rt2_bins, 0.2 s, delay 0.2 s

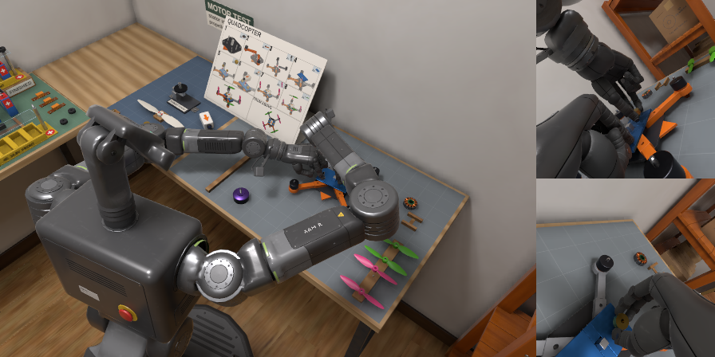R 541 -343 43, 0 1 -100, 18 -98 -1, 15, tips 15 29 125, 24 59 126, 6 59 126, -10 42 59, -22 40 54. L 536 -264 34, 16 -58 -80, -21 77 -60, 0, tips 21 -44 80, 17 -51 125, 6 -43 74, -10 -40 66, -22 -38 60. Base. Camera -240 -455 935, 59 28 -76, 42 -91 0

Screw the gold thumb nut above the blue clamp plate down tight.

0 128 128 128 128 128 133 206 127 126 128 128 130 128 128 130 128 128 128 128 128 128 128 128 128 128 128 128 128 255 128 128 128 128 128 128 128 128 128 128 128 128 128 128 128 128 128 128
